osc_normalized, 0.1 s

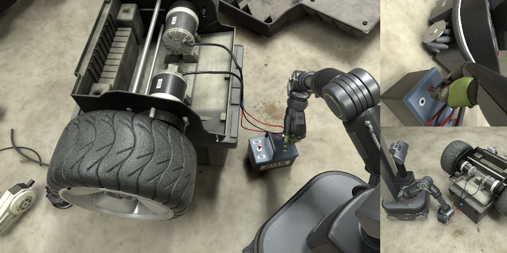R 373 -184 144, 22 33 -92, -89 45 -5, 0, tips 28 45 112, 24 71 114, 6 50 63, -12 48 56, -37 112 79. Camera 172 295 1119, 42 -23 -88, -63 -77 -10

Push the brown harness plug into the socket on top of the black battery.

[0.001, -0.001, -0.005, 0.000, 0.000, 0.000, 1.00, 0.000, 0.000, 0.000, 0.000, 0.000, 0.000, 0.000, 0.000, 0.000, 0.000, 0.000, 0.000, 0.000, 0.000, 0.000]
